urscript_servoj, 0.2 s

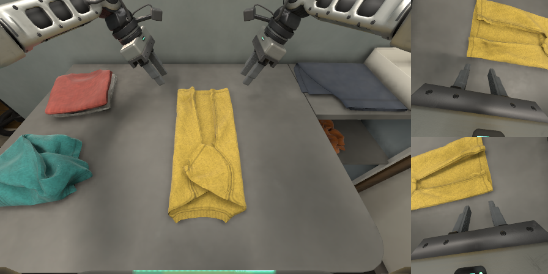R joints 96 27 -102 58 -59 73 -64, 579 -125 870, -1 42 -91, 100 0 -1, 41. L joints 89 29 -88 59 -69 79 -62, 579 135 871, 0 -43 -90, -100 0 0, 41. Torso joints 306. Base. Head 0 53. Camera 114 0 1171, 61 0 -79, 0 -100 0
servoj([1.6678, 0.4736, -1.7718, 1.0204, -1.0263, 1.2821, -1.1162]) # right
rq_move(160) # right
servoj([1.5542, 0.5091, -1.5380, 1.0317, -1.2069, 1.3711, -1.0866]) # left
rq_move(160) # left
set_torso([0.306])
set_base([0.000, 0.000, 0.0000])
set_head([-0.0006, 0.9190])

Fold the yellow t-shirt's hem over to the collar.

servoj([1.6292, 0.3853, -1.7667, 0.9227, -1.0307, 1.2679, -1.1302]) # right
servoj([1.5294, 0.4263, -1.5416, 0.9420, -1.2174, 1.3482, -1.1032]) # left
set_head([0.0010, 0.9190])
